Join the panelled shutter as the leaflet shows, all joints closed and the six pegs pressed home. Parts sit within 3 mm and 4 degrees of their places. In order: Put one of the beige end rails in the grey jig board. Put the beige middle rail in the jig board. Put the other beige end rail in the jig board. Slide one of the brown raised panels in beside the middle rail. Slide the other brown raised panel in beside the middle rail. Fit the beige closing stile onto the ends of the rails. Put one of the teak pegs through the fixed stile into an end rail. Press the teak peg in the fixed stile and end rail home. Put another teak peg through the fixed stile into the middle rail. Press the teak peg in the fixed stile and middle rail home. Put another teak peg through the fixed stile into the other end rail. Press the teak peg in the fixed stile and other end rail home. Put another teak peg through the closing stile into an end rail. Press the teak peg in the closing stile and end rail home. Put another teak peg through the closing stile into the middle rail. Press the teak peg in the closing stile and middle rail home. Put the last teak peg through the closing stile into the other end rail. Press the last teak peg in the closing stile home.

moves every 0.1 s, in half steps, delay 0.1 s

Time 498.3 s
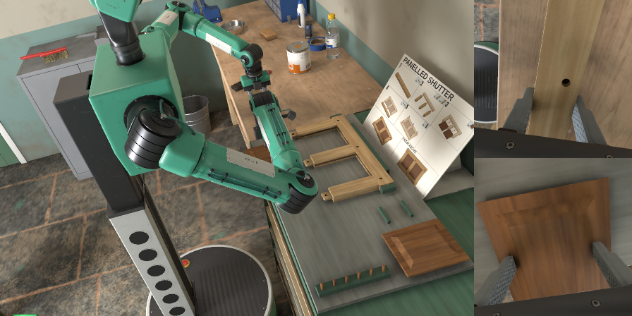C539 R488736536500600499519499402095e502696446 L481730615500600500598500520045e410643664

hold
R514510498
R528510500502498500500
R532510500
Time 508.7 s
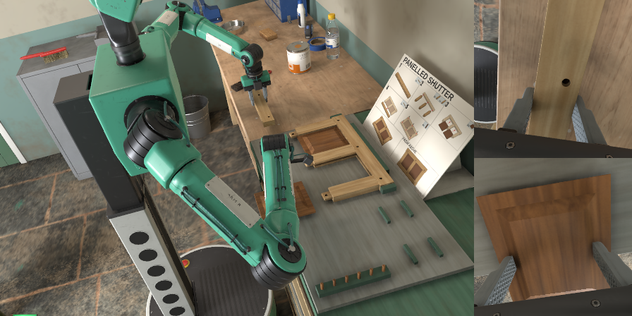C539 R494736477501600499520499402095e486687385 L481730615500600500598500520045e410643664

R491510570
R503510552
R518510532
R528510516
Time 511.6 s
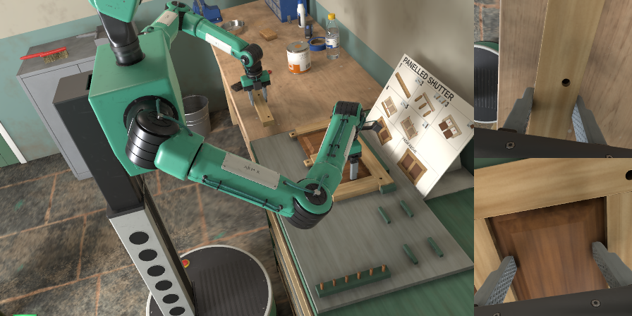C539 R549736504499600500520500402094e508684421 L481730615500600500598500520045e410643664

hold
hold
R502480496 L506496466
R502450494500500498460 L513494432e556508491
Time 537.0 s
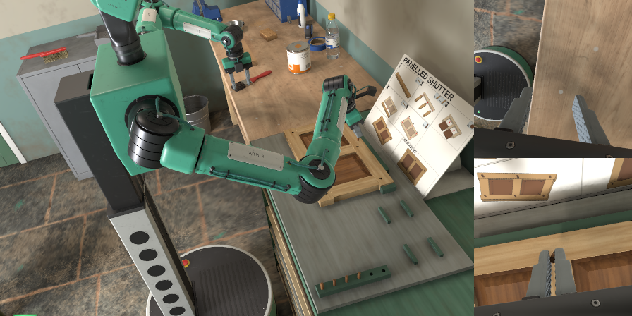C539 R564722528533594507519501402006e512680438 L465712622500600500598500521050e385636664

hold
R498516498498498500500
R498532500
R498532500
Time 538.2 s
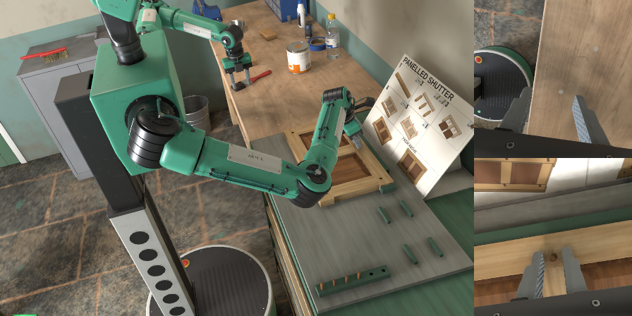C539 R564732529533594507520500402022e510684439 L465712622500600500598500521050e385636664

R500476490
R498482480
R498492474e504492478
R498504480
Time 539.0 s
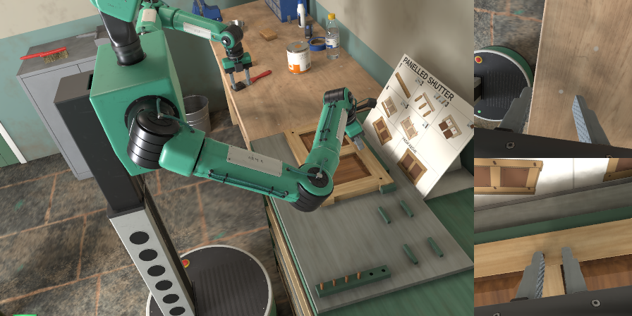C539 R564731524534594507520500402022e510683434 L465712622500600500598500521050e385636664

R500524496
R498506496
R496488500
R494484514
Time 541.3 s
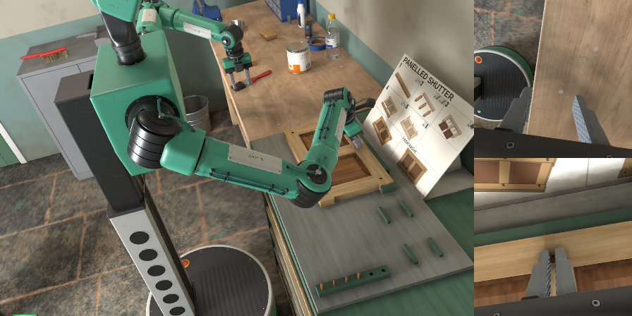C539 R564733529533594507520500402017e510685439 L465712622500600500598500521050e385636664

hold
hold
hold
hold
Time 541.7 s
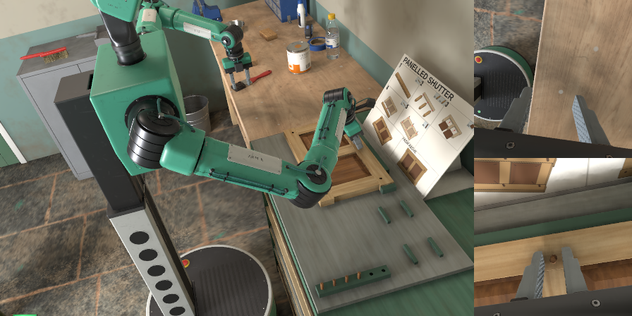C539 R564733529533594507520500402022e510685439 L465712622500600500598500521050e385636664

R498470494
R496446488
R492450468e510478472
R487470444
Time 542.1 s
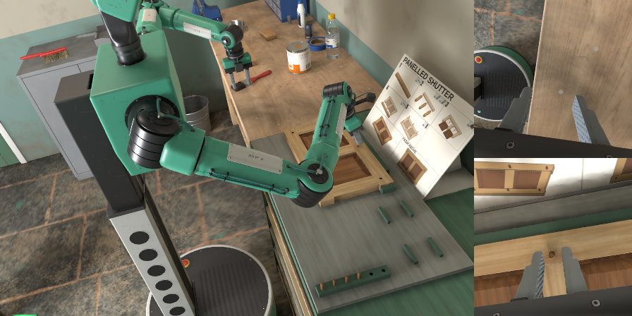C539 R563726527533594507520501402022e511683437 L465712622500600500598500521050e385636664

R483486418
R479494400
R477498392
R477498392e473494400
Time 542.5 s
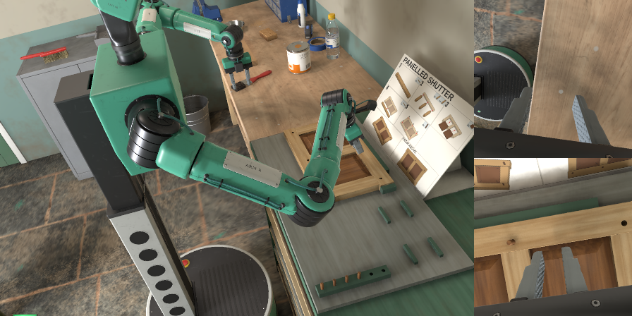C539 R560723509533594507520501402022e509682421 L465712622500600500598500521050e385636664

R475498392e471486402
R475498392
R477500392
R477500390
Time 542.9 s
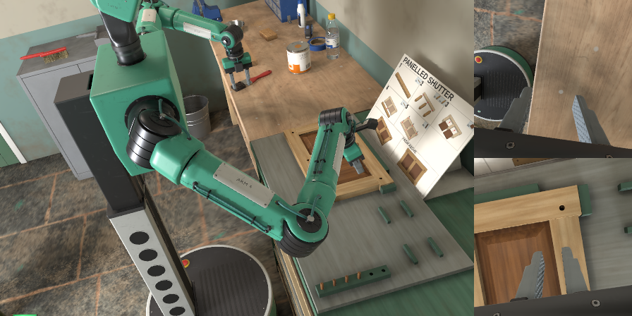C539 R554723486533594507520501402022e501680399 L465712622500600500598500521050e385636664

R477498390
R477498392
R477498392e443460417
R475498392e439454419
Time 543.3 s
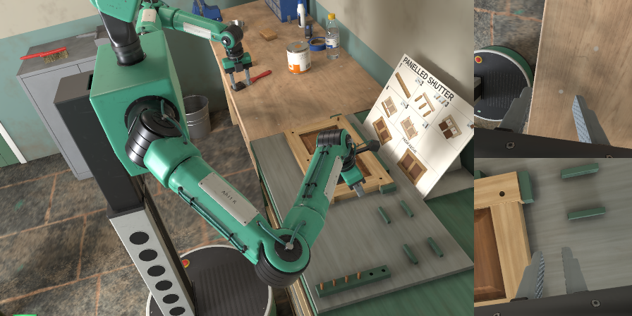C539 R549723462533594507520501402022e489675378 L465712622500600500598500521050e385636664

R475498394e435452425
R475498392e431448429
R477498394e431444437
R477500394
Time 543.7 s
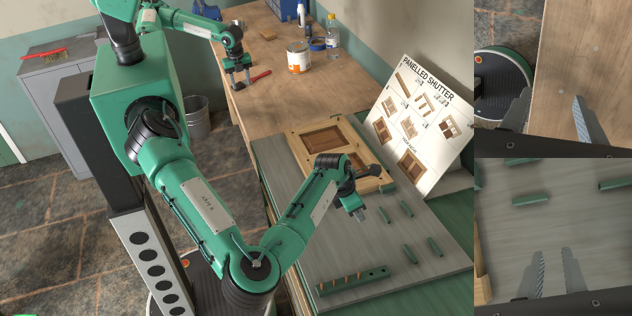C539 R544723439533594507520500402022e474664361 L465712622500600500598500521050e385636664

R477498392
R475498392
R475498398
R479502404
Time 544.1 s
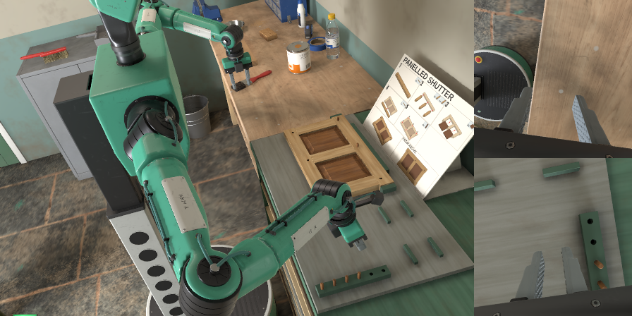C539 R539723415533594507520500402022e458650350 L465712622500600500598500521050e385636664

R485516428500500498500
R489532454
R496542478
R500540494
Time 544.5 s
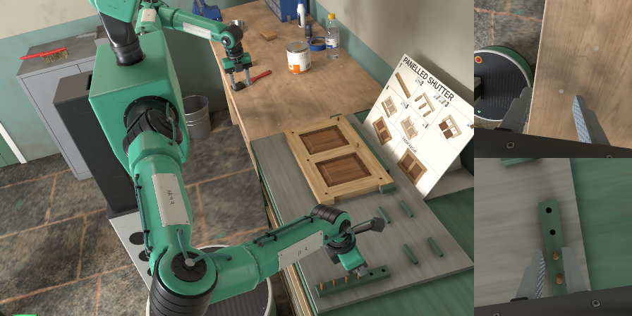C539 R536728401534594507520500402022e449640346 L465712622500600500598500521050e385636664

R500526500
hold
hold
hold
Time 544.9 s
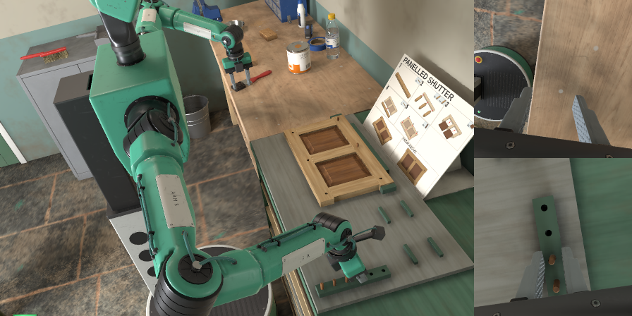C539 R537733401534594507520500402022e451643346 L465712622500600500598500521050e385636664

hold
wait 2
R498498502
hold
hold
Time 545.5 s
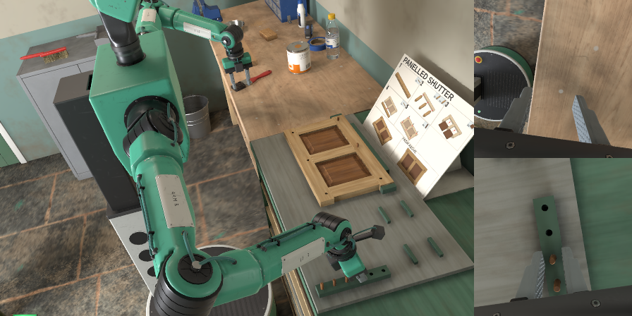C539 R537733402534594507520500402022e451643346 L465712622500600500598500521050e385636664

hold
R500498500500500500478
hold
hold
hold
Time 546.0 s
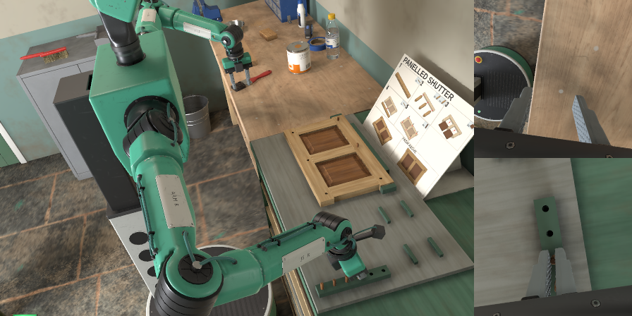C539 R537733402534594507520500402007e451643346 L465712622500600500598500521050e385636664

R496490500
R496474500
R498460502
R500454506
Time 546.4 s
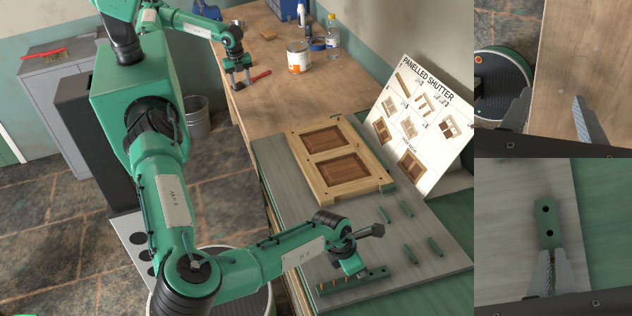C539 R537730402534594507520500402006e450642346 L465712622500600500598500521050e385636664

R506454516
R514460536
R525474558
R533488580
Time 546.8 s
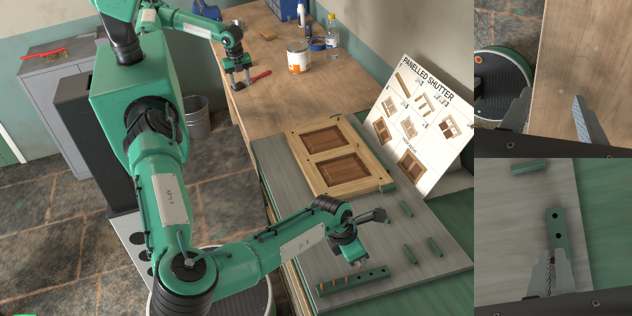C539 R538721406534594507520500402006e451641346 L465712622500600500598500521050e385636664

R537498592500502500500e572566537
R539500594
R537500594500500500500
R535502594
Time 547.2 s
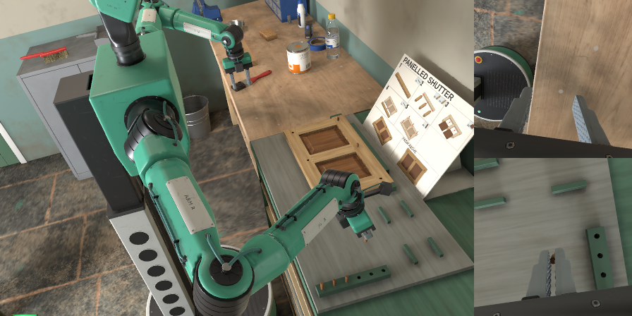C539 R547720424533594507519500402006e465655354 L466712622500600500598500521050e385636664

R537502594
R537502596
R537502594
R537502592
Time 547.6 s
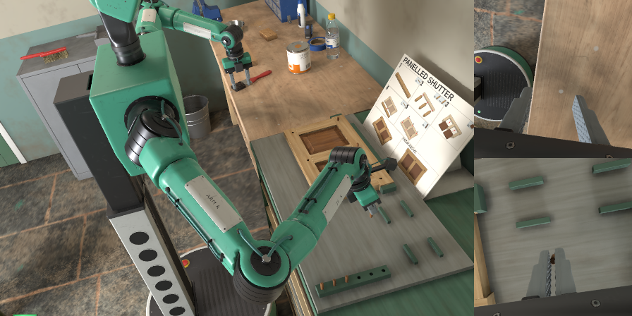C539 R555721445533594507519501402006e481667367 L465712622500600500598500521050e385636664

R537502594
R537500594e561524585
R537500594e557516585
R537500594
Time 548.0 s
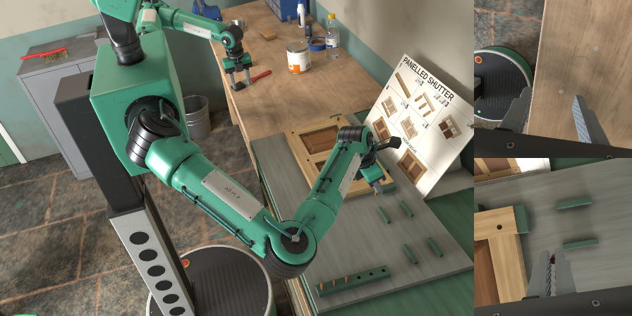C539 R564721466533594507519500402006e495674384 L465712622500600500598500521050e385636664

R533502582
R527500564
R516498542
R504498516
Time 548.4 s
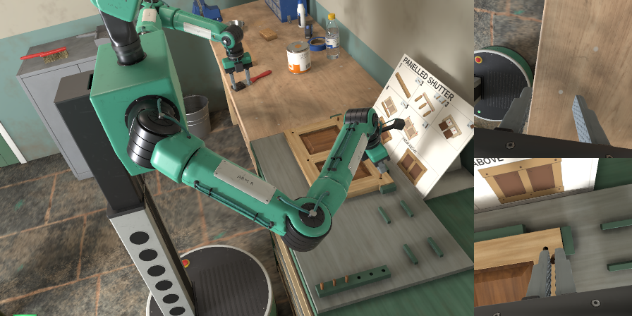C539 R572722484533594507519500402006e504677402 L465712622500600500598500521050e385636664

hold
hold
hold
hold
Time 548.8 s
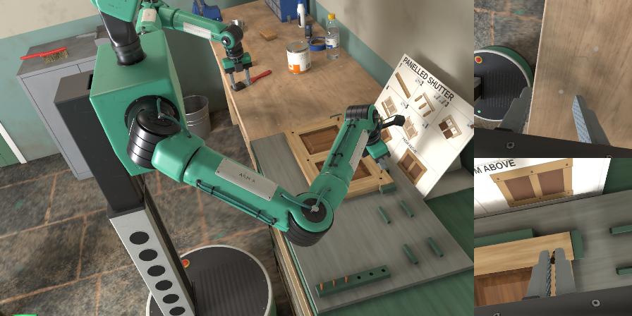C539 R573722486533594507519501402006e505677404 L465712622500600500598500521050e385636664

hold
R498500496
hold
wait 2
R498514498500500498500
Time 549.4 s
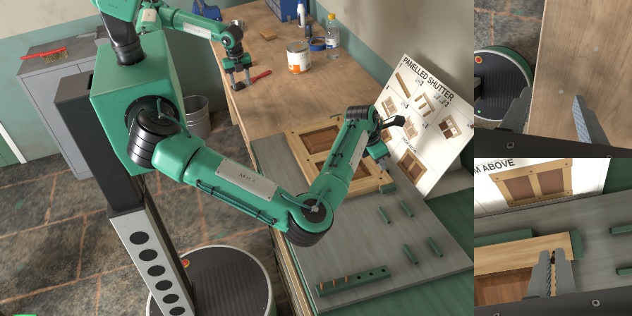C539 R573722486533594507519501402006e505677404 L465712622500600500598500521050e385636664

R498528500
R498530500500500498500
R500522498
R498522498
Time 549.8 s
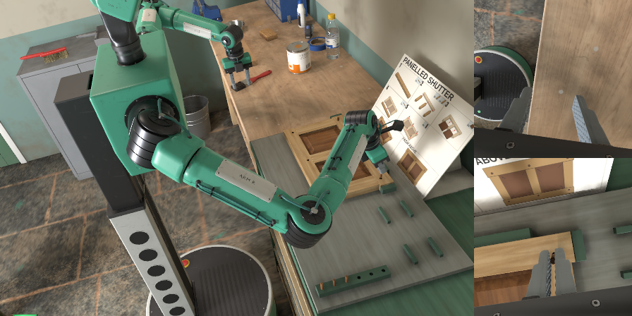C539 R573727486534594507519500402006e504679404 L465712622500600500598500521050e385636664

R498524498500500500516
R498516498
R498504498
hold
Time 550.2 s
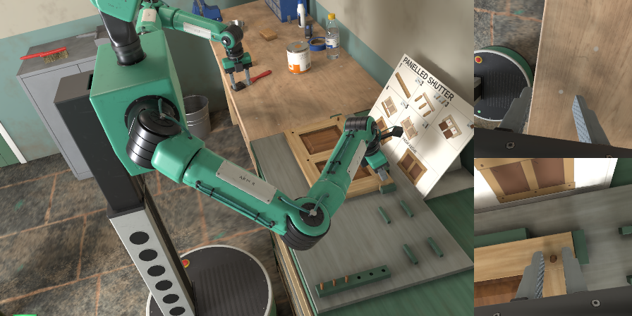C539 R573732486534594507519500402022e503681404 L465712622500600500598500521050e385636664

R498496498
R498488496500500502500
R500480490
R498482480500500502500
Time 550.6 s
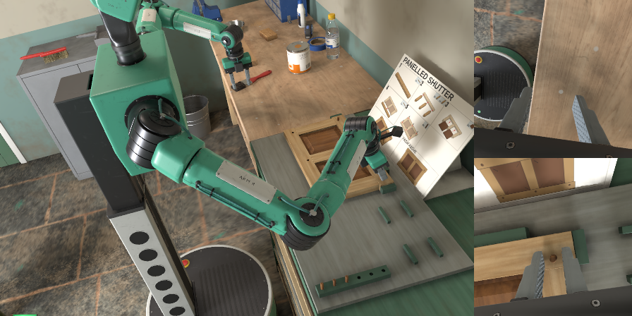C539 R573731486534594507519500402022e503681404 L465712622500600500598500521050e385636664

R494492472e498488480
R496506478
R498514490
R500524500
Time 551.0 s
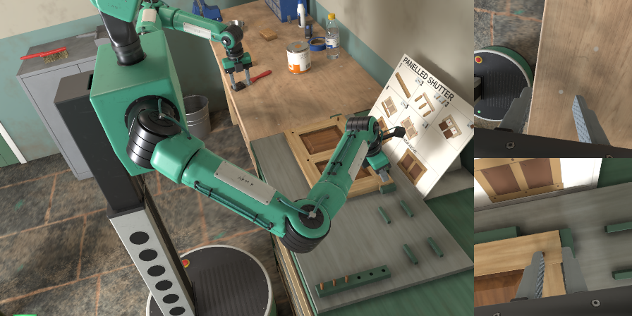C539 R572729482533594506519500402022e503679401 L465712622500600500598500521050e385636664

R504528500
R502530498
R502524498
R498506498
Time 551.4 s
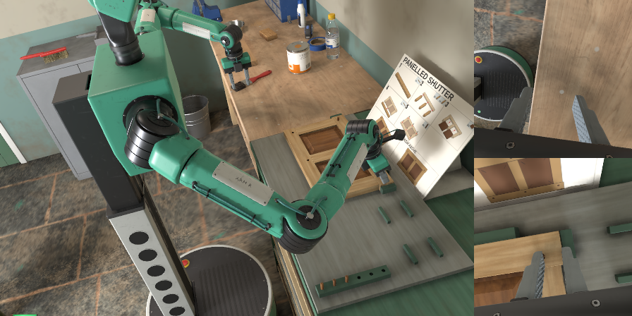C539 R573731482534594508519501402022e502680401 L465712622501600500598499521050e385636664

R496488502
R494484514
R494490526
R494508518
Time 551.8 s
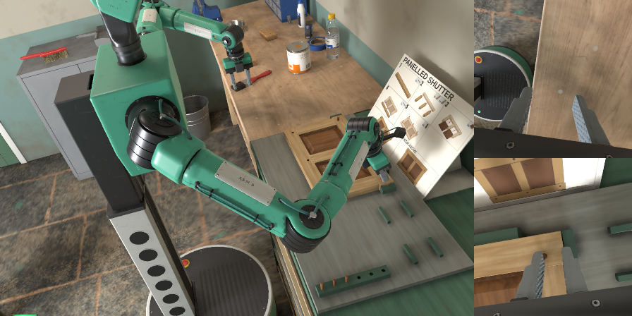C539 R573730484533594507519500402022e503680402 L466712622500600500598500521050e385636664

R500520504
R502520498
R500510498
hold
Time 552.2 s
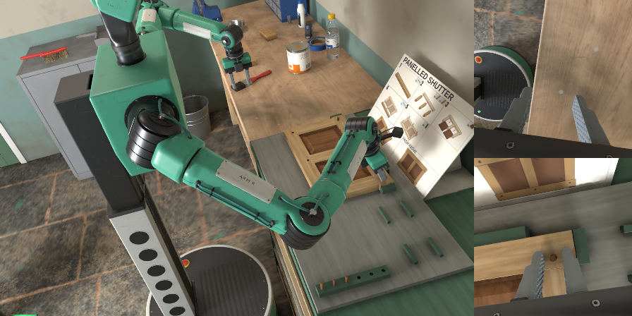C539 R573733486533594506519500402022e503682405 L465712622500600500598500521050e385636664

hold
R498498498500500500478
hold
hold
